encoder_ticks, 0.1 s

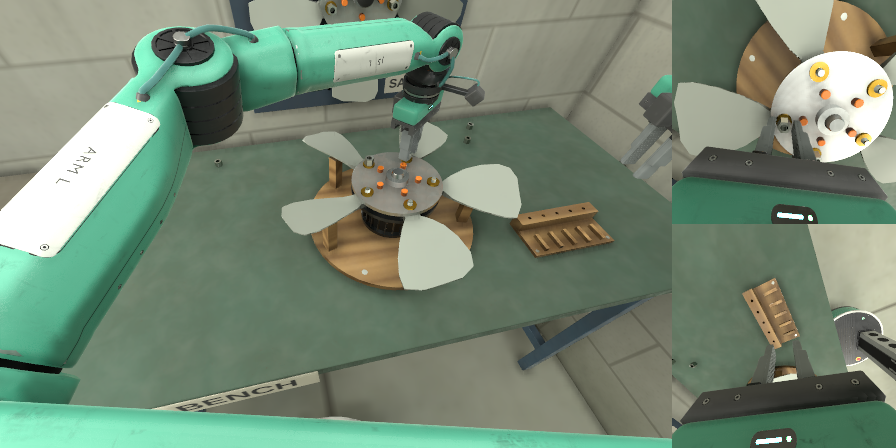R joints 110 70 -99 97 -82 99 116, 555 -475 207, 0 1 -100, -100 -2 0, 26. L joints 99 -7 -101 52 -75 86 113, 676 -126 132, 0 0 -100, -82 57 0, 24. Torso joints 608. Base. Head 3 50. Camera 133 1 532, 64 3 -77, 5 -100 0
3305,2847,919,3150,1119,3173,3363,26,3177,1965,894,2643,1195,3024,3336,24,608,0,0,2048,2079,2616

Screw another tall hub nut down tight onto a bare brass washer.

3305,2847,919,3150,1119,3173,3363,26,3186,1965,876,2646,1211,3013,3672,24,608,0,0,2048,2078,2616
